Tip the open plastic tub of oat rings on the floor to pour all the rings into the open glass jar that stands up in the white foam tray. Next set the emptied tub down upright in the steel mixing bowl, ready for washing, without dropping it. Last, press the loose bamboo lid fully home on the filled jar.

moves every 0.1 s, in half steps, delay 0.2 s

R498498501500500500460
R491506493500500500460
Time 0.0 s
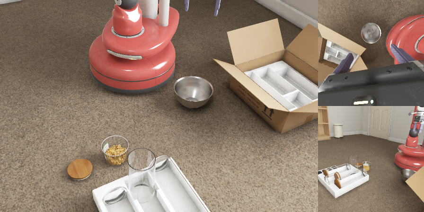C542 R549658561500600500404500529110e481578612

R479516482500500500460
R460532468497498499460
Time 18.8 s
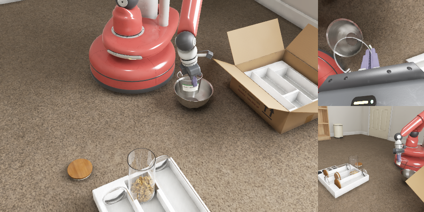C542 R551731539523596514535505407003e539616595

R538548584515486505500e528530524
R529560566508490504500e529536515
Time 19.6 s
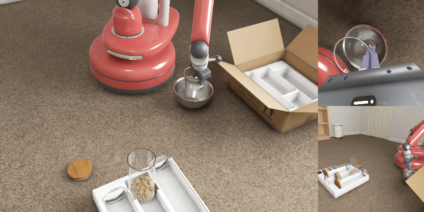C542 R559746557517595525544515411003e547625600

R500500500
R500510500
R498524501
R499544503
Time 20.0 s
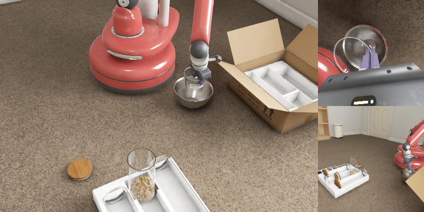C542 R559747557517595525544515411003e547626600

R501562502
R499570503
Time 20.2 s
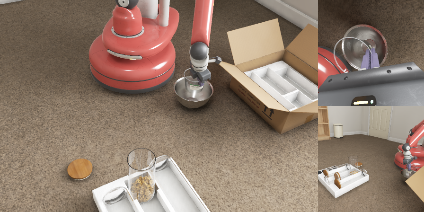C542 R559752557517595525544515411003e549629598

R498566501e519556482
R500556500
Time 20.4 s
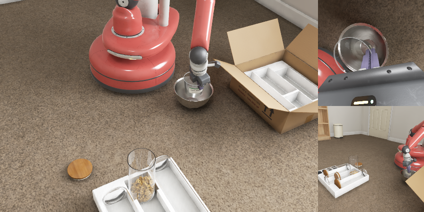C542 R559758557517595525544516412003e550634595

R501546502
R501532502
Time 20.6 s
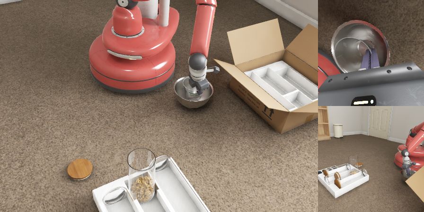C542 R559766557517595525544516411003e552640594

R498522501
R498514501
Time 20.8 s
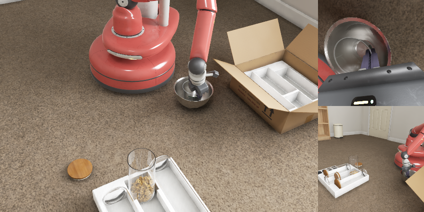C542 R559770557517595525544515411003e553642593

R500506500
hold
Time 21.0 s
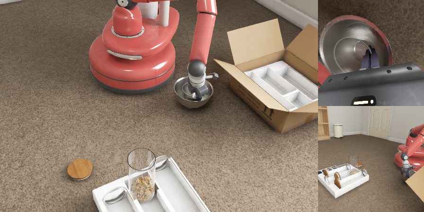C542 R559772558517595525544515411003e553644592

hold
hold
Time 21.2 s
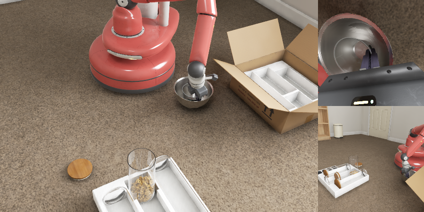C542 R559772558517595525544516411003e553644592

R502500499
hold
hold
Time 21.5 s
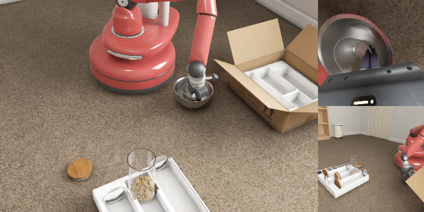C542 R559772558517595525544516412003e553644592

R502500499
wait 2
R500500500499500498527
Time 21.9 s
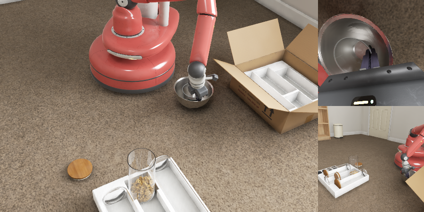C542 R559772557517595525544516412003e553644592

hold
hold
hold
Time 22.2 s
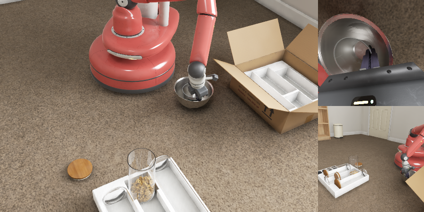C542 R559772557518595525544515412021e553644592

R500496500
R499484498
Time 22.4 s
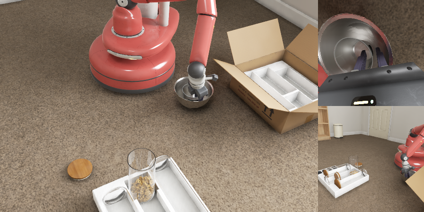C542 R559772557518595525544515412030e553644592

R497468497
R496444495e494462517
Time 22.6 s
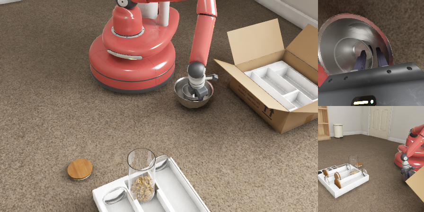C542 R559771557518595525544515412030e553643592

R496428495
R496436495
